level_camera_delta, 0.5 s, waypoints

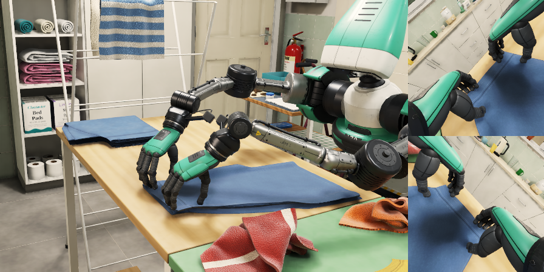R -95 457 1094, 3 100 -6, -67 -3 -75, 48, tips 15 15 124, 21 78 125, 4 78 125, -13 79 121, -28 81 109. L -27 452 972, -4 100 7, 99 3 14, 48, tips 15 -15 124, 21 -78 125, 4 -79 125, -12 -79 122, -27 -81 109. Base. Camera 478, 1 29 96, 100 -3 0

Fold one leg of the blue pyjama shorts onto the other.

R500505500500500500499t500500500i500500500m500499500r500500500l500500500 L500504500500500500501t500500500i500501500r500500500l500500500 B500500500
